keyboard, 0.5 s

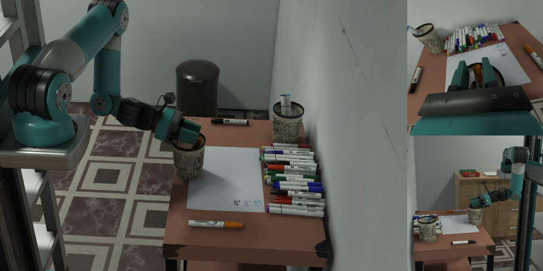R -8 813 1210, 95 27 -16, -16 0 -99, 29. Camera 949, 1 56 83, 100 -2 0

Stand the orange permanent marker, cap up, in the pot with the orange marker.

> a3 r12 s1 j1
